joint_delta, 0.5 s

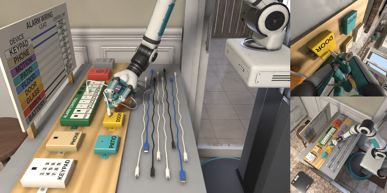R joints -3 42 117 118 42 -121, 637 180 925, 52 61 -59, 75 -1 66, 14, tips 0 31 89, 4 -4 142, -1 -7 126, -6 3 142, 17 5 105. Torso joints 734. Base. Camera 472 915 1377, 4 -87 -49, -100 -4 -1

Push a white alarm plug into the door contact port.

R478482482411400606505t500496511i489507491m491494486r510491491l504502489 B500500500
